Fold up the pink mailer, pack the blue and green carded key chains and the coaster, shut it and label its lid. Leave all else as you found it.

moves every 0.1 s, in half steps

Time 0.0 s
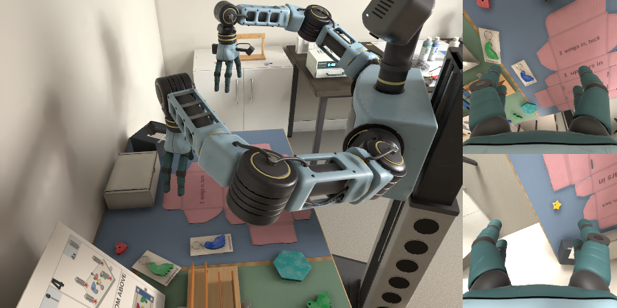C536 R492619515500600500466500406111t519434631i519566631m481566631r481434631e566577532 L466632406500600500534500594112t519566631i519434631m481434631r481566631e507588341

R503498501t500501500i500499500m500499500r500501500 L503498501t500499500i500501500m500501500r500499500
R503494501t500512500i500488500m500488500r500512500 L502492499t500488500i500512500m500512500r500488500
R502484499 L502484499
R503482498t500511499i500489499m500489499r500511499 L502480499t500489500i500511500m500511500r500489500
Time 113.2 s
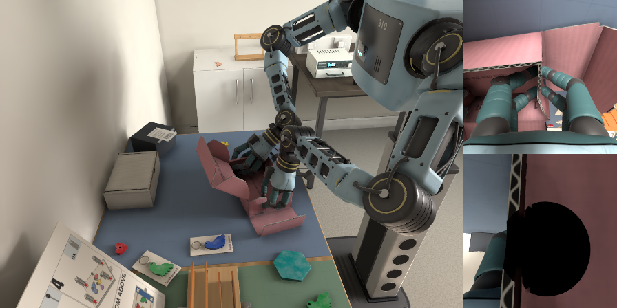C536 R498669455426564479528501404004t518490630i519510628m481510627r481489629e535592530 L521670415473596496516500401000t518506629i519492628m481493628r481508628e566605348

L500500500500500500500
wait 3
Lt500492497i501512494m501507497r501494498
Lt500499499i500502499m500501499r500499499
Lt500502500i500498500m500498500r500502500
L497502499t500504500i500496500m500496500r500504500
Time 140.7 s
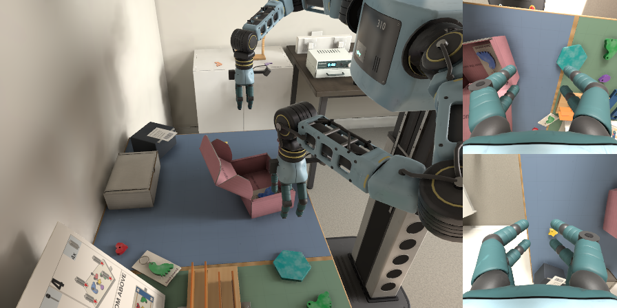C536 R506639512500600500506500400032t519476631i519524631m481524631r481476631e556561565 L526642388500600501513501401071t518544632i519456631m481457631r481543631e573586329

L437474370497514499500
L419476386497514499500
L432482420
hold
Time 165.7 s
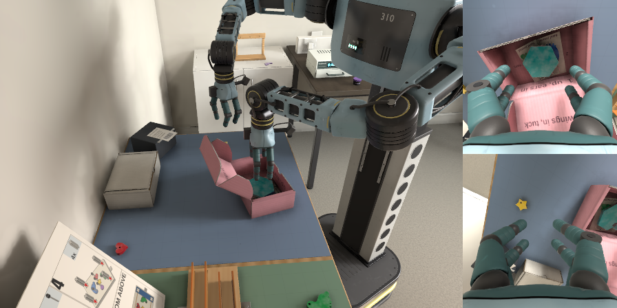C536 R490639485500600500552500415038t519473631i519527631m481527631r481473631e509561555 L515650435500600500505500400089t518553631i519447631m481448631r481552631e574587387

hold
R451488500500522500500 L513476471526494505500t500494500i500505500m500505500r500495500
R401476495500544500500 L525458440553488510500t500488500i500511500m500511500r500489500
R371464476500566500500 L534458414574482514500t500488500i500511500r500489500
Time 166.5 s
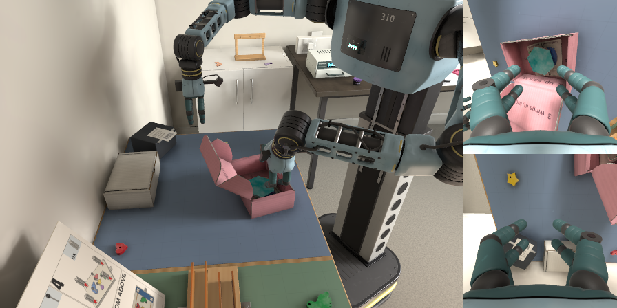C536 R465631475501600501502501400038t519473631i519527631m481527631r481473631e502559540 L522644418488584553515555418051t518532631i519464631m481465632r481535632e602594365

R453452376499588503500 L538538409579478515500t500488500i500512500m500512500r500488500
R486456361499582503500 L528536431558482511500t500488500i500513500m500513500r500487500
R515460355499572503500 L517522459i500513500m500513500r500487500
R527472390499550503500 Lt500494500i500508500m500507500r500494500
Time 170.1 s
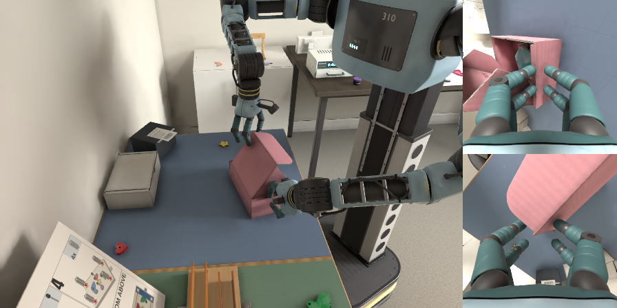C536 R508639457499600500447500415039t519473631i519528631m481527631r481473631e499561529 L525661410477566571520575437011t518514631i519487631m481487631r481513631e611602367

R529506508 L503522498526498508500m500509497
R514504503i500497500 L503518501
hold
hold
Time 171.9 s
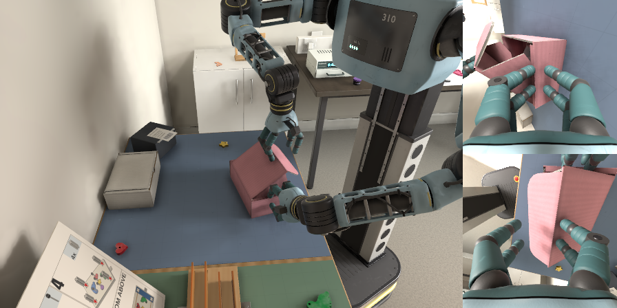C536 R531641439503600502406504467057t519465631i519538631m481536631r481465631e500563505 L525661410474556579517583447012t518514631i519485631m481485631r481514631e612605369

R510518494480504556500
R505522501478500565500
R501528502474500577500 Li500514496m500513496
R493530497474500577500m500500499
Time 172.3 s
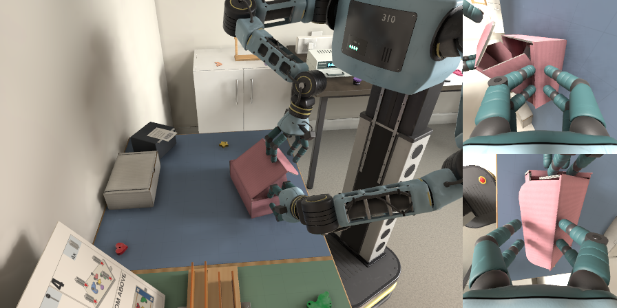C536 R531645438469595491410468471055t519465631i519536631m481536631r481465631e502562496 L525661410474556579517583447012t518514631i519486631m481486631r481514631e612605369

R484530493476500561500i500498500e533520428
R472526489489500528500 Li500514495
R458524488502500487500i500499500 Lm500513495
R451522488514500458500m500500501
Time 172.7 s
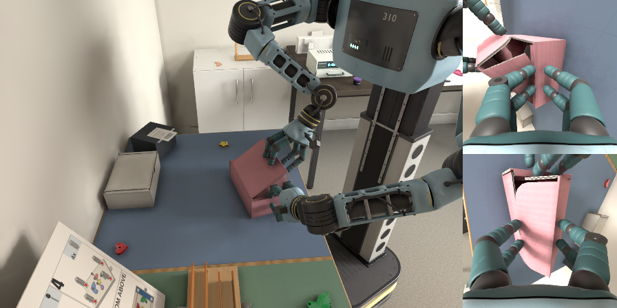C536 R527649436449584484420446474055t519465631i519536631m481536630r481465631e506564489 L525661410474556579517583447012t518514631i519486631m481486631r481514631e611605370

R451516488518500445500
R463512490514500449500 Li500514495
R480512494509500464500m500499500
R496514498504500479500
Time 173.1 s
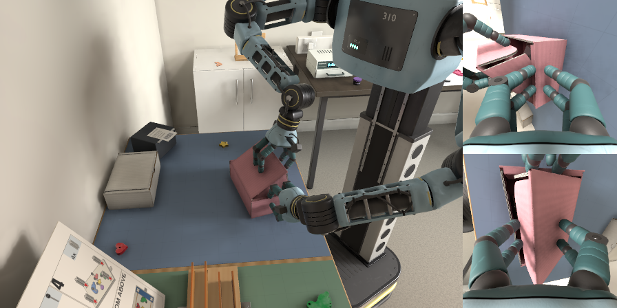C536 R522652435472596492409471471057t519463631i519536631m481537631r481463631e502564497 L525661410474556579517583447011t518514631i519486631m481486631r481514631e611605370

R508516502502498487500t500503500i500496500m500496500r500505500
R515514505503498486500t500506499i500491499m500491499r500510499e499504503
R520510506506500480500 L503512501
R526508508508500471500 L504504502
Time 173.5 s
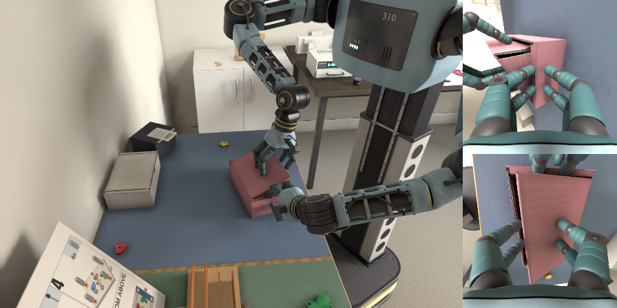C536 R523654435480598493407479470051t519467631i519535631m481535631r481467631e502564498 L525661410474556579517583447011t518514631i519486631m481486631r481514631e611605370

R530506510511500468500t500501500i500494500m500494500r500503500 L504492502
R531508512510500466500t500503500i500493500m500493500r500504500 L504478502
R531512512509500469500t500496501i500504501m500504501r500494501 L502466499m500510496
R526514508508500474500i500506500m500506500r500494500 L504458495i500507497
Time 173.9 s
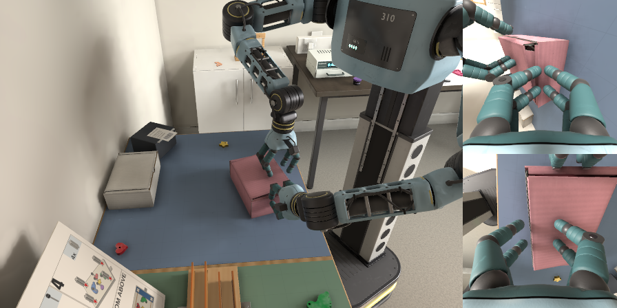C536 R528655437497600499405497469045t519469631i519530631m481531631r481470631e501567500 L525659410474557578518582446001t518514631i519497628m481496628r481514631e613604368

R519518507506500482500i500507500m500506500r500494500 L508456486i500494502m500493503
R509516504m500503500 L508464483i500489504m500490504
R504514502 L506476487500502500500i500489504m500490504
Ri500500501m500499500
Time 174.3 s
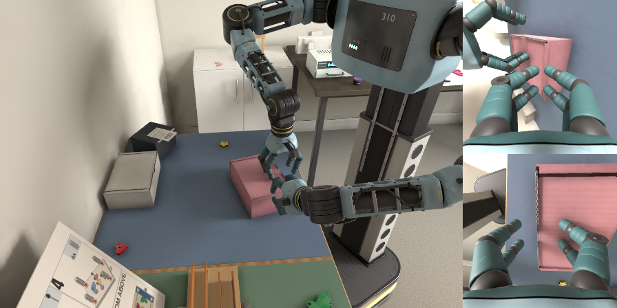C536 R530657437504600502405504469055t519465631i519536631m481539631r481465631e502569500 L526653407474557578518582445008t518514631i519490630m481489630r481514631e615602366

Ri500499500m500498500
Rm500497500
Ri500499500m500497500 Lm500499500
Rm500496500
hold
Rm500495500
R502504503501500497500
Rm500495501 L501500502
Ri500499501m500495501
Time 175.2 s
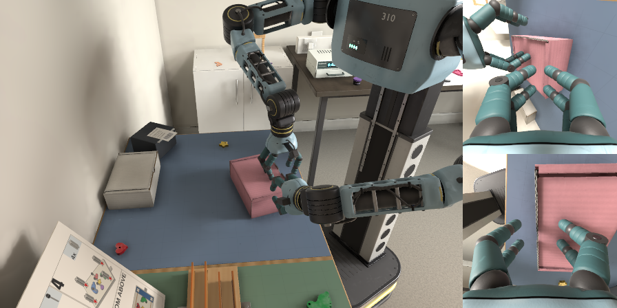C536 R530657437504600501405504469055t519465631i519536631m481537631r481465631e502569500 L526652407475557578517582445011t518514631i519487631m481486631r481514631e614601366

hold
L500500504
Rm500495500
hold
L501500502
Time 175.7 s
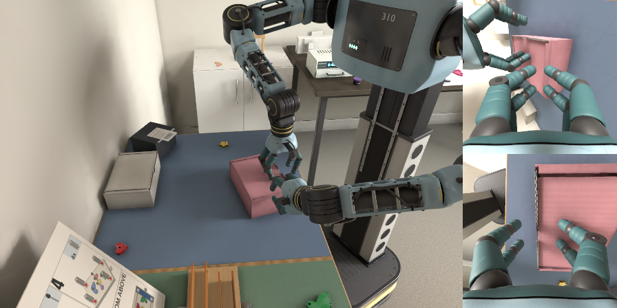C536 R530657437504600501405504469055t519465631i519536631m481535631r481465631e502569500 L526652407475557578517582445011t518514631i519487631m481486631r481514631e614601366

R500498504t500506500i500494500m500492500r500506500 L501494502497500499500
R490466511500504504500t500512500i500488500m500487500r500512500 L494470506488500496500
R472432519501508513500t500512500m500488500r500512500e488450523 L488442512477500493500
R436424541504518533500t500513500i500487500m500487500r500512500e486432532 L483420518466500490500
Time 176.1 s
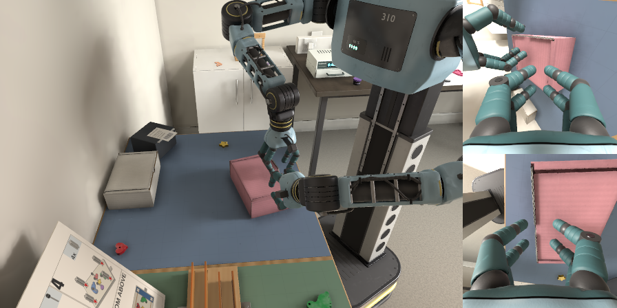C536 R528651439500600501404501472033t519476632i519526632m481523631r481475631e501566502 L525648408477563574519577440011t518514631i519487631m481486631r481514631e614600364

R400444563505526551500t500506500i500492500m500494500r500507500 L484414519463500490500
R376468580506534564500t500506500i500494500m500495500r500505500 L489434516473498493500
R363480586505536570500t500502499i500498499m500498499r500501499 L492462510485498495500
R358482586505538574500t500506498i500493498m500492498r500506498e496472528 L498486504
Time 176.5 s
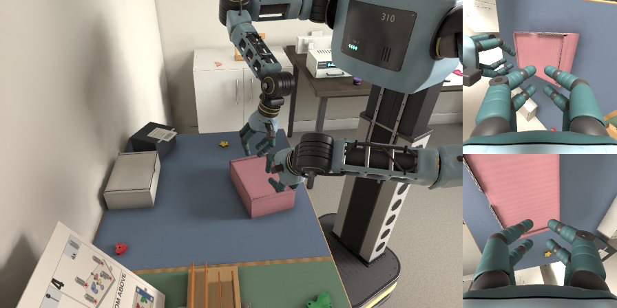C536 R508646451469595507405470488020t519483631i519519631m481517631r481481631e499558509 L523638410479574563523567429011t518514631i519487631m481486631r481514631e610593361

R357484585505538574500t500501500i500497500m500499500r500503500e498486520
R357484585506538576500e496512524
R357484585506538576500e496538533 Le497496502
R357484587506538576500t500499500e498544527
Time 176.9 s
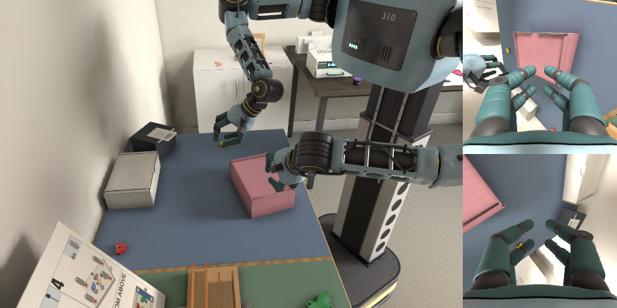C536 R484643464437575519424435505016t519484631i519516631m481516631r481483631e499558513 L523638410479574564523567429011t518514631i519487631m481486631r481514631e610593361

R356486590506538576500e500548516
R355486588505538577500e502552515
R365486582504536572500e504556507
R404490561504526553500e505546504
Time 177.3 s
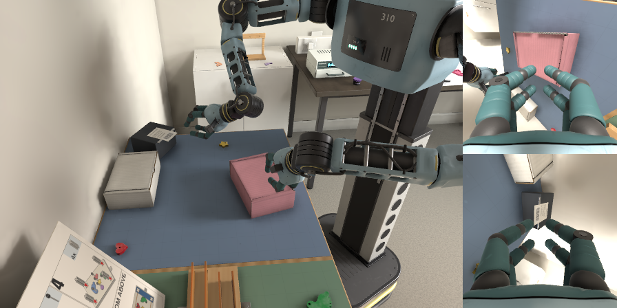C536 R461640478419546536457411516017t519483631i519516631m481516631r481483631e499566517 L523638410479574564523567429011t518514631i519487631m481486631r481514631e610593361

R447494537
R482496516502504515500
hold
hold
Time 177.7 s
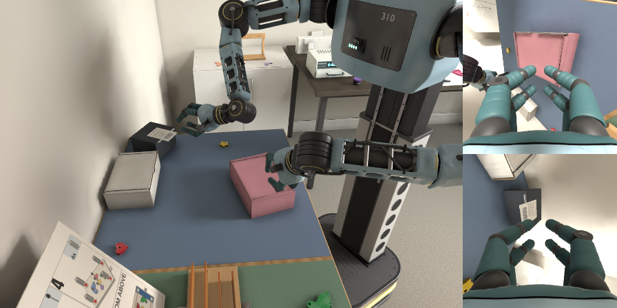C536 R456640481416538540466407516017t519483631i519516631m481516631r481483631e499569517 L523638410479574564523567429011t518514631i519487631m481486631r481514631e610593361

hold
R490536506503500505500e506536491
R477568512505500511500e515568482
R467590518507500515500e522592479
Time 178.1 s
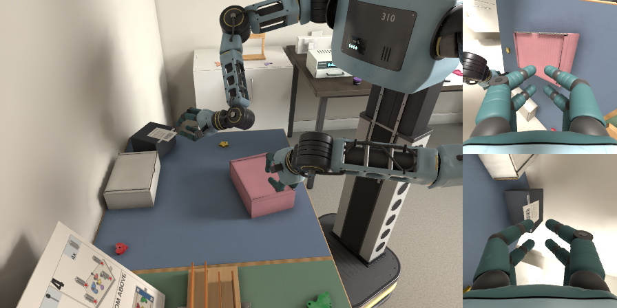C536 R454646482415534541469406515017t519483631i519516631m481516631r481483631e500573516 L523638410479574564523567429011t518514631i519487631m481486631r481514631e610593361

R461588521507498515500e525586480
R458570523505498511500e524570493
R456546524e518550503
R458526523e512528512
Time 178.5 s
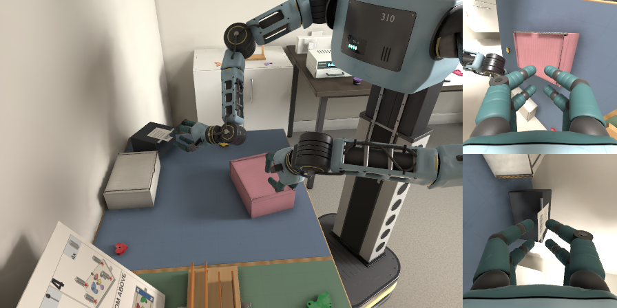C536 R447656485413528541475404512017t519483631i519516631m481516631r481483631e504585514 L523638410479574564523567429011t518514631i519487631m481486631r481514631e610593361

R464512522
R476504515
hold
hold
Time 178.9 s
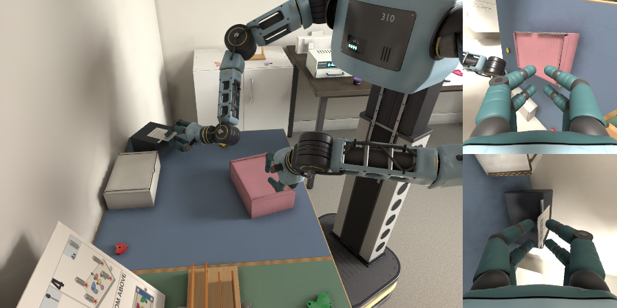C536 R443658487413528541475404512017t519483631i519516631m481516631r481483631e504587516 L523638410479574564523567429011t518514631i519487631m481486631r481514631e610593361

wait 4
R501498502
R499500503
hold
hold
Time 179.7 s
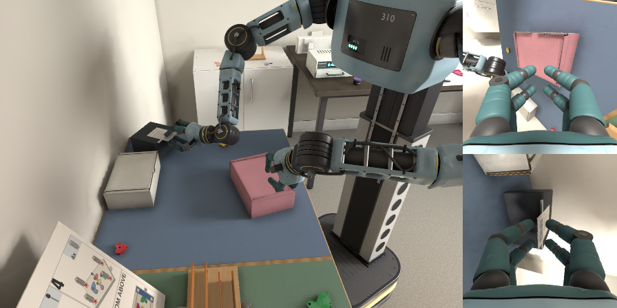C536 R442658487413528541475404512017t519483631i519516631m481516631r481483631e504587516 L523638410479574564523567429011t518514631i519487631m481486631r481514631e610593361

hold
R503498501t500505500i500494500m500495500r500505500
hold
Rt500505500i500494500m500495500
Rt500505500i500494500m500495500r500505500
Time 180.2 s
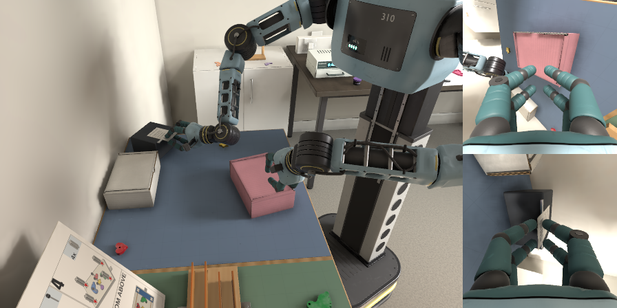C536 R442658487413528541475404512006t519489631i519511631m481512631r481488631e504587516 L523638410479574564523567429011t518514631i519487631m481486631r481514631e610593361

Rt500505500i500494500m500495500r500505500
Rt500505500i500494500m500495500r500505500
Rt500505500m500495500r500505500
Rt500501499i500497498m500498499r500501499
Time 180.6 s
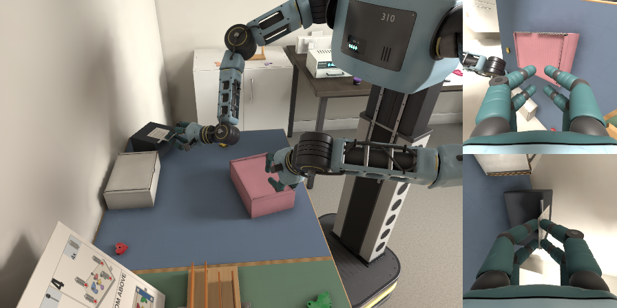C536 R443657487413528541475404512000t519493632i519507632m481508632r481492631e504587516 L523638410479574564523567429011t518514631i519487631m481486631r481514631e610593361

Rt500504498i500492496m500494497r500506497
Rt500507496i500487493m500489494r500510495
R503498501t500509496i500486493m500487494r500513494
Rt500508496m500488494r500512494
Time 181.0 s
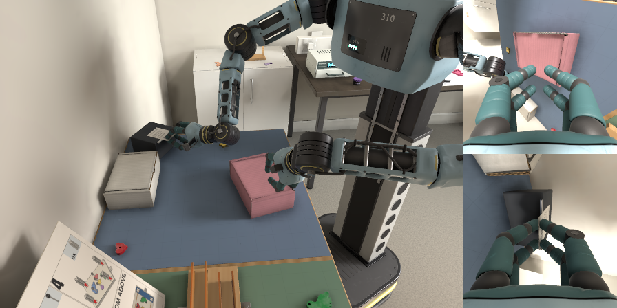C536 R442657487413527541475404512000t519494631i519506631m481506631r481493631e504587516 L523638410479574564523567429011t518514631i519487631m481486631r481514631e610593361

R506496499
R511492495i500486493
R519484493r500511495
R537472484500500496500
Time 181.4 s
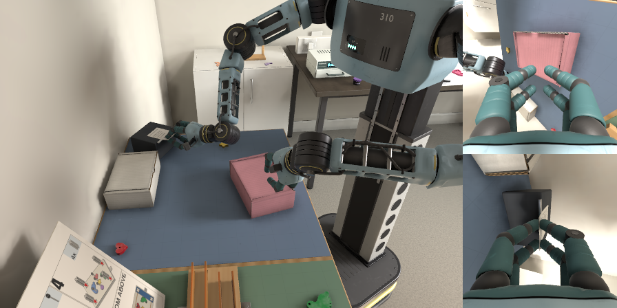C536 R443657487413528541475404512000t519494630i519506631m481506631r481494630e504586516 L522638410480574564523567429011t518514631i519487631m481486631r481514631e610593361

R555456476498498492500
R571438466495496489500
R579430464495490484500e484454524
R582432457499470482500
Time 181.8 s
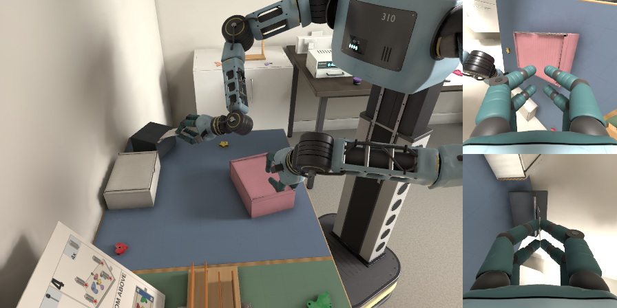C536 R454648481414535537468406513000t519494630i519506631m481506631r481494630e502581520 L523638410479574564523567429011t518514631i519487631m481486631r481514631e610593361

R582442457504448484500
R582454455510428485500
R582464455511418487500e503464573
R583474452511412487500e515482589
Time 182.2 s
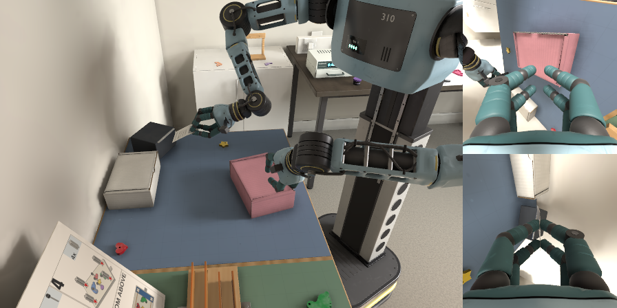C536 R467641473409542504458409495000t519494630i519506631m481506631r481494630e501573529 L523638410479574564523567429011t518514631i519487631m481486631r481514631e610593361

R582482450511410487500e525494602
R581488448512408488500e533498604
R579492449512406488500e536490598
R578494448512406488500e538486589
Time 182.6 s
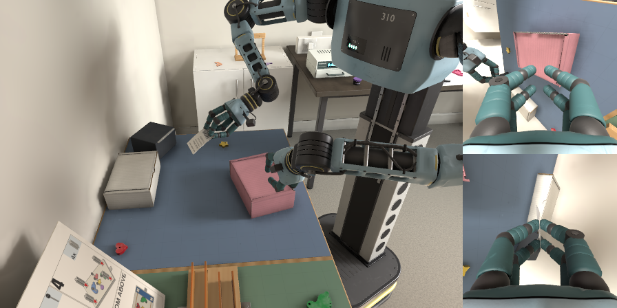C536 R480639464421550464460414468000t519494630i519506631m481506631r481494630e505572545 L523638410479574564523567429011t518514631i519487631m481486631r481514631e610593361

R578496448512404488500e537480580
R578496448511406487500
R578496448511406487500
R575496447511406487500
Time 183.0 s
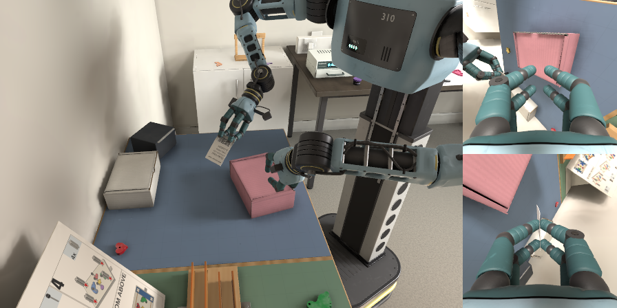C536 R492639455451558435477419446000t519494630i519506631m481506631r481494630e510569555 L523638410479574564523567429011t518514631i519487631m481486631r481514631e610593361

R576496444511404487500
R575496443510404485500
R575496443508406486500
R569494444508412486500
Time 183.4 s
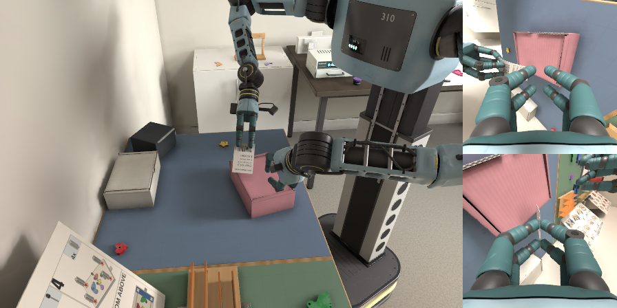C536 R505640446494564424502424436000t519494630i519506631m481506631r481494630e507561552 L523638410479574564523567429011t518514631i519487631m481486631r481514631e610593361

R562494448507418489500e455410375
R547496462508436490500e469434395
R531498481509458495500
R516500495
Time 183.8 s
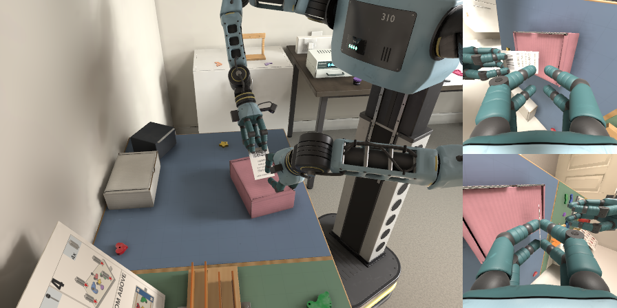C536 R513639440522567429520425436000t519494630i519506631m481506631r481494630e501550536 L523638410479574564523567429011t518514631i519487631m481486631r481514631e610593361

hold
hold
hold
R501520502500502500500 L485516533500502500500
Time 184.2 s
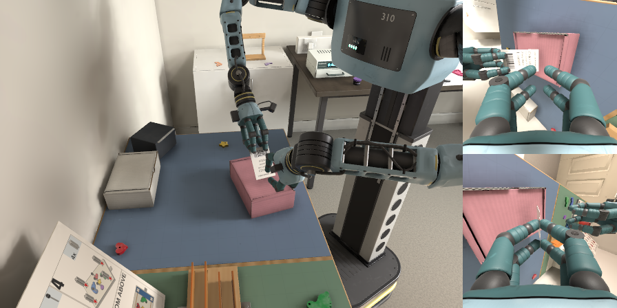C536 R513639440523567430521426436000t519494630i519506631m481506631r481494630e501549534 L523638410479574564523567429011t518514631i519487631m481486631r481514631e610593361

R500540504 L470532563
R500550507 L467542576
R498546508 L473538568e459518529
R498538513 L483532553e471512522
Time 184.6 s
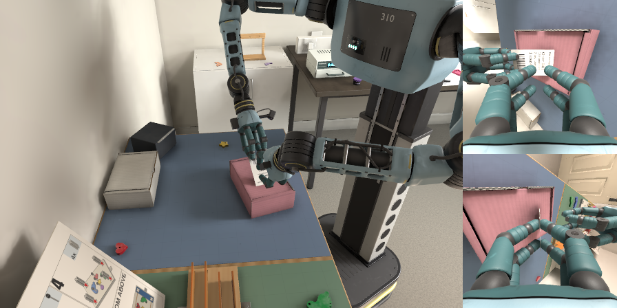C536 R513647441523567429520426436000t519494630i519506631m481506631r481494630e500555534 L518644421480574564523567429011t518514631i519487631m481486631r481514631e604596366

R499534514 L490530541
R498532515 L493530535
R498532515 L494530532
R497530514 L493530527
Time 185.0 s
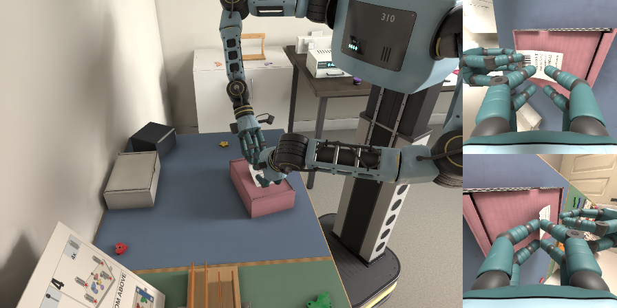C536 R512652443523567429520426436000t519494630i519506631m481506631r481494630e500560535 L516649426480574564523567429011t518514631i519487631m481486631r481514631e600598369

R497528511 L495532526
R500520507 L496532521
R502512503 L499530517
L499526510
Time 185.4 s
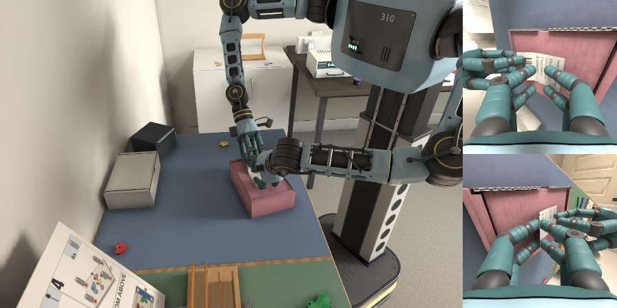C536 R512655444523567429520426436000t519494630i519506631m481506631r481494630e501563536 L515654430480574564523567429011t518514631i519487631m481486631r481514631e599600372

R503500501t500506497i500485492r500509496 L500522504
R503496501 L502514503
L501512502
Lr500504501
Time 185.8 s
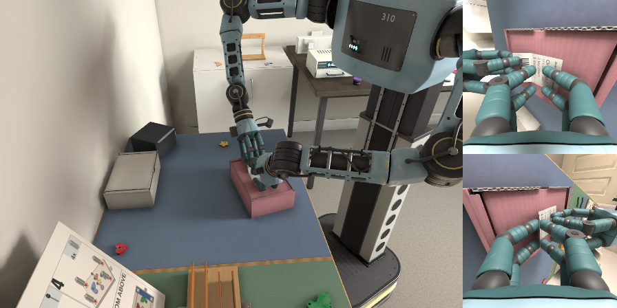C536 R512655444522567429520426436000t519494630i519505631m481506630r481494630e501563536 L515656430480574564523567429008t519511630i519487631m481486631r481510630e598601373

hold
Lt500505502r500507502
Lt500506502r500508503
Lt500507503r500509503
L502506503r500510503
Rt500496500i500502500m500502500r500497500 Lt500508503
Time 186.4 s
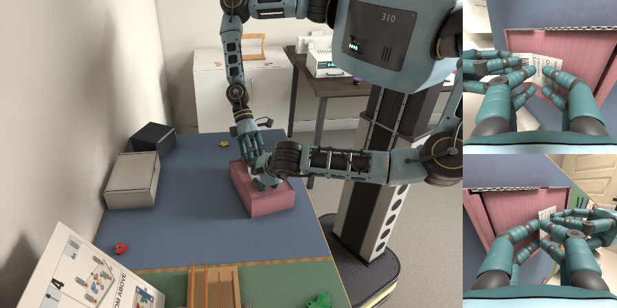C536 R512655444522567429520426436000t519494630i519505631m481506631r481494630e501563536 L515656430480574564523567429008t519511630i519487631m481486631r481510629e598601373

Rt500497499 Lt500508503r500511504
Rt500497499m500502500 Lt500509503r500511504
Rt500496500i500502500m500502500r500497501 Lr500512504
Rt500495501i500502500m500502500r500496501 Lt500510503r500512504
